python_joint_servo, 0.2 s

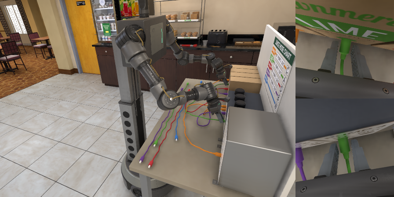R joints 36 13 -50 82 -54 -70 101, 576 -97 64, 45 0 -89, 0 -100 0, 24. L joints 17 34 -4 81 -48 -59 49, 575 483 66, 45 17 -87, 0 -98 -19, 25. Torso joints 919. Base. Camera 561 -1073 715, -39 79 -47, 91 41 -7
right.servo_j([0.630, 0.231, -0.870, 1.440, -0.937, -1.230, 1.769])
right.gripper.move(0.024)
left.servo_j([0.293, 0.588, -0.068, 1.412, -0.832, -1.029, 0.853])
left.gripper.move(0.025)
torso.move(0.919)
base.move(0.000, 0.000, 0.000)

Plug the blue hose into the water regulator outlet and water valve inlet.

right.servo_j([0.588, 0.207, -0.771, 1.505, -1.080, -1.313, 1.846])
right.gripper.move(0.023)
left.servo_j([0.265, 0.578, -0.001, 1.489, -0.933, -1.084, 0.928])
